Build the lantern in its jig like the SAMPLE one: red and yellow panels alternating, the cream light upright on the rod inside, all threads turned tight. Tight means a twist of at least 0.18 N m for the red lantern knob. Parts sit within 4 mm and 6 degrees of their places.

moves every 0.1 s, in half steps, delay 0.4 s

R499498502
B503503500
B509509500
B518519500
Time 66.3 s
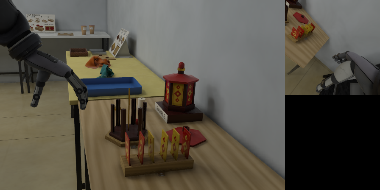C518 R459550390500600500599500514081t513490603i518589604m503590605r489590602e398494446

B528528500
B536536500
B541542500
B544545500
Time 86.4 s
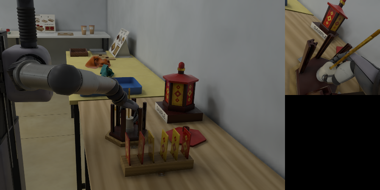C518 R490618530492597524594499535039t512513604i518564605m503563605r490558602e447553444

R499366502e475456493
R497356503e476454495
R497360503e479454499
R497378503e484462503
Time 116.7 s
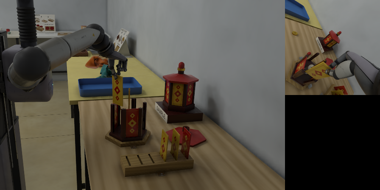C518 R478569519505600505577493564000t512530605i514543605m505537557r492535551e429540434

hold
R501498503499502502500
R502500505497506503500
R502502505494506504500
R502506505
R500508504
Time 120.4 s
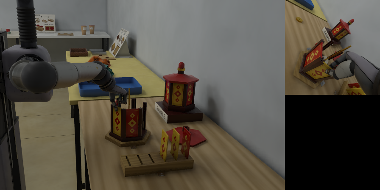C518 R479602519503600503579496562000t512531604i514544606m505537557r492535551e433549434

R543426461501512498500t500495500i499507500m500500502r500500502
R575440426501522498500t500498500i499506500m500500503r500499503
R603462398501530498500t500494500i499512500m500500504r500499504
R618478382501534498500t500501500i499504499
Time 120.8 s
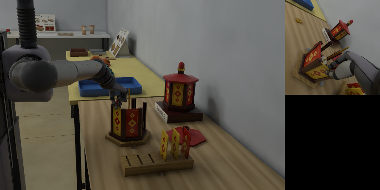C518 R479599519503600503579496562000t512529605i514546606m505537557r492535551e432548434

R623490378501536498500t500498500i499507499m500500502r500500502
R624494376501538496500t500501500i500502499
R625498374500538496500t500498500i500504500
R623506378500536496500
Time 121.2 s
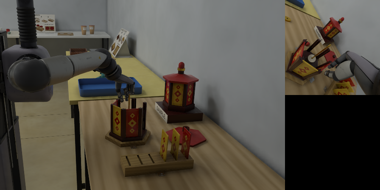C518 R488589511504600503584495554005t512525605i513549607m505537560r492534553e429548432

R607532393499532497500e525504512
R585556417499526497500
R555572446
R528570470
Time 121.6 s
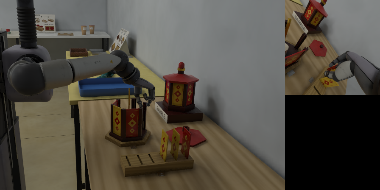C518 R508588491506600503593493537008t512525605i513553605m505537562r492534555e428549431

R511550489
hold
hold
R499502502
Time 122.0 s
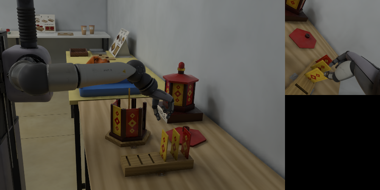C518 R523594477507600502597493523010t512523605i513555606m505537562r492534555e432550433

hold
hold
R499514502
R499530502
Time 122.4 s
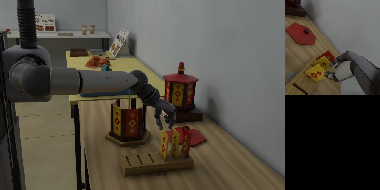C518 R524601475507600502597492521010t512523605i513555606m505537562r492534555e433551433

R499538502
R499536502t500506500i500495500
R497524501i500494500
R497514501t500506500i500494500
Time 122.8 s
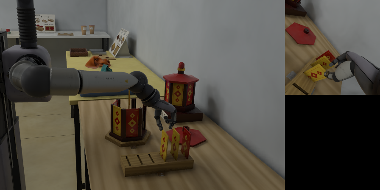C518 R524602475508600502597492521010t512523605i513555606m505537562r492534555e433551433

Rt500506500i500494500
R499504502t500505500i501494500
Rt500506500i501494500
Ri501495499
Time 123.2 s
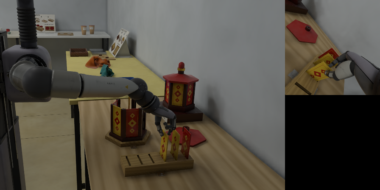C518 R524607475508600502597492521005t512527605i513552606m505537562r492534555e433552433

Rt501505498i501494498
Rt501509496i501491496m500500498r500500498
Rt502513494i502489495m500500497
Rt502514494i502491496r500500497
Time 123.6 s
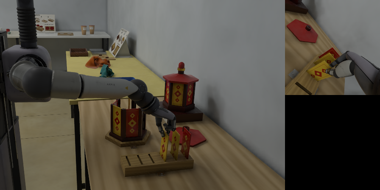C518 R524608475508600502597492521000t512532605i514546606m505537562r492534555e433553433

R499496504t501512496i501494497m500500497
R499474504t501511497i500496498r500500498
R499448504t501510497i500497498m500500497r500500498
R499412502t501509498i500498499r500500498
R497386503m500500497r500500498
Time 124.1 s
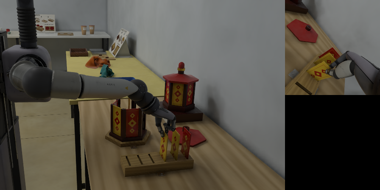C518 R524608475508600502597492521000t512531605i514542605m505537560r492534554e434553433

R495362509500496500500t501508498i500499499r500501498
R488348521500490500500m500500499e497464507
R473350548500472500500i500499499m500500501r500501500e501468509
R458362576498456499500
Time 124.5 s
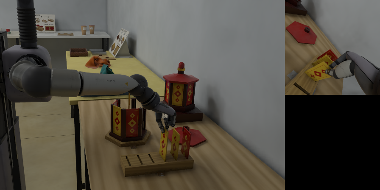C518 R524604475508600502597492521000t512530605i514542605m505537557r492534551e433551433

R445384599497442501500i500499499r500500501
R438406611497432501500m500500501
R434424618499428502500
R432436622499426502500i500499499r500500501
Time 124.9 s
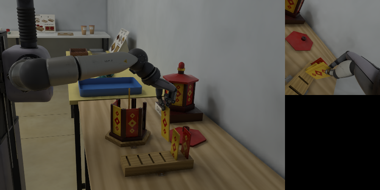C518 R523580478508600502596492526000t512531605i514543605m505537555r492535549e432546434

R432442622499426502500t502507497m500500501
R433444624499424502500
R433446624501424503500t502507498i500499499e541472545
R433448624501426503500e546472554
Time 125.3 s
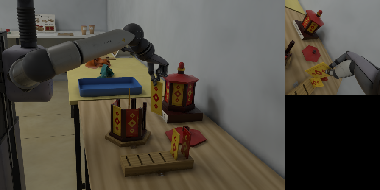C518 R514564493506600503583493556000t512531605i514543605m505537556r492535550e434541437

R432452622501426503500e548474559
R435458621499428502500e548474565
R437474615499430502500e547480567
R439496610499434502500e546490565
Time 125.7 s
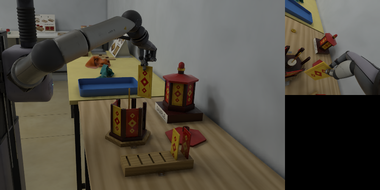C518 R504555512504600505554494584000t513531605i514543605m505537557r492535551e439535443

R447530595500442500500
R457558580502452501500
R470582557502466501500
R479590537502478501500
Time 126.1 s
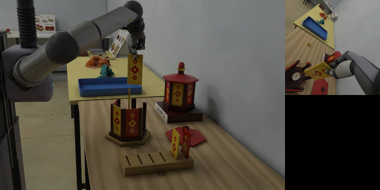C518 R494549530501600505518495598000t513531605i514543605m505537557r492535551e446531452

R488586521500488500500
R491572512
R493548506
R497526503
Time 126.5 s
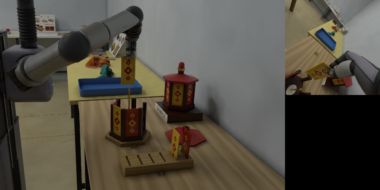C518 R487555543499600505490495599000t513531605i514543605m505537557r492535551e452532459

hold
hold
hold
hold
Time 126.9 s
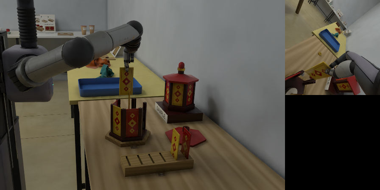C518 R485568546499600505485495599000t513531605i514543605m505537557r492535551e454536459

hold
hold
R497498503
hold
